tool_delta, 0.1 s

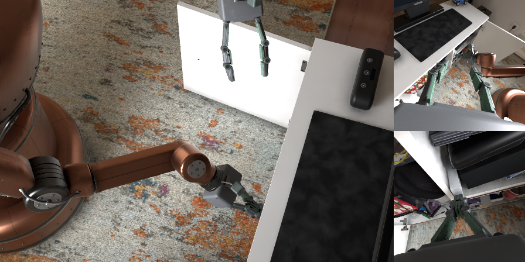R 129 1507 558, 67 70 -23, -33 0 -95, 0. L 88 1184 798, 11 71 -70, -99 0 -16, 66. Camera 1829, -2 88 47, 100 3 0

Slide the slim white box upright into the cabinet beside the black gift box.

R508500507500500500501 L500500500
